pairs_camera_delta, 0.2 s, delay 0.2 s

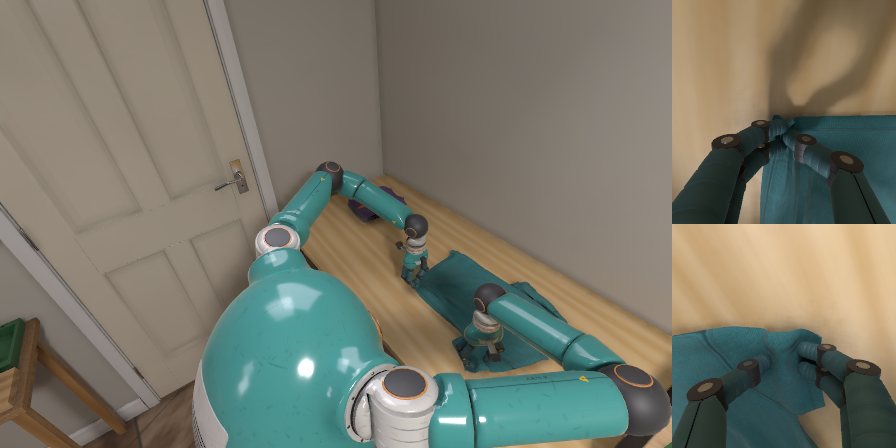R 376 355 929, 12 80 59, -99 14 2, 26, tips 0 -21 145, 12 22 146, -12 21 146. L 264 192 1172, 13 79 60, 84 -41 36, 0, tips 0 8 145, 12 -4 146, -12 -4 146. Base. Camera 1654, -12 -80 -59

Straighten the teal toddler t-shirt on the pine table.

R: position x=+1 y=+3 z=+2 rotation rx=-0.1 ry=+0.0 rz=+0.0 grip=-12 thumb thumb_x=+0 thumb_y=+8 thumb_z=+0 index index_x=+0 index_y=-6 index_z=+0 middle middle_x=+0 middle_y=-6 middle_z=+0 | L: position x=+0 y=+3 z=+3 rotation rx=+0.0 ry=-0.2 rz=+0.2 grip=+1 thumb thumb_x=+0 thumb_y=-28 thumb_z=-18 index index_x=+0 index_y=+22 index_z=-12 middle middle_x=+0 middle_y=+23 middle_z=-13 | base forward=+0 left=+0 turn_left=+0.0
